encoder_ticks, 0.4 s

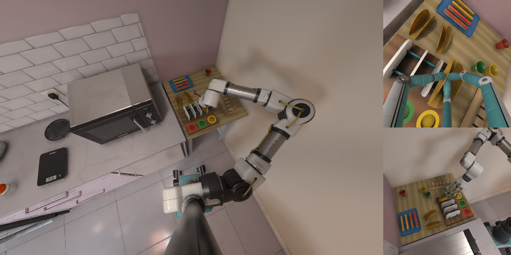R joints 130 49 -119 112 -98 63 -42, 605 -165 1030, 54 3 -84, 26 -96 13, 2, tips 0 -10 199, 5 3 199, -5 3 199. Torso joints 314. Base. Camera 90 -18 1815, 38 -6 -92, -16 -99 0
3527,2601,689,3324,931,2762,1568,2,0,-10,199,5,3,199,-5,3,199,314,0,0,2048

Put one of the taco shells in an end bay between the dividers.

3508,2591,681,3331,900,2758,1593,0,0,-7,199,3,2,198,-2,-1,198,314,0,0,2048
